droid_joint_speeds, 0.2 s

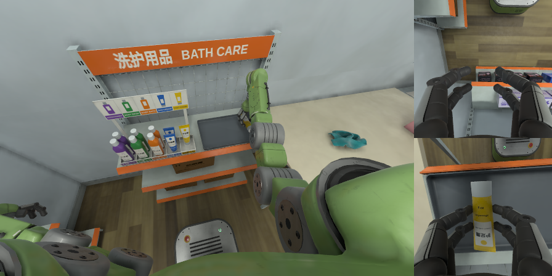R joints 17 38 40 25 119 146 16, 602 -363 72, -15 0 -99, 3 100 0, 31, tips 18 -24 146, 18 23 146, -18 26 146, -18 -26 146. L joints 63 -7 84 35 59 -147 -4, 286 596 76, 0 0 -100, -100 0 0, 42, tips 19 29 146, 18 -29 147, -18 -29 146, -18 29 147. Torso joints 694. Base. Camera 106 -15 669, 58 -13 -80, -21 -98 0

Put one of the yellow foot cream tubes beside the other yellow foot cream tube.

[-0.02, -0.20, 0.19, 0.09, 0.02, -0.01, 0.03, 0.88, 0.000, 0.000, 0.000, 0.000, 0.000, 0.000, 0.000, 0.000, 0.000, 0.000, 0.000, 0.000, 0.00, 0.00, -0.06, 0.05, 0.00, 0.00, -0.01, 0.66, 0.000, 0.000, 0.000, 0.000, 0.000, 0.000, 0.000, 0.000, 0.000, 0.000, 0.000, 0.000, 0.011, 0.000, 0.000, 0.00]
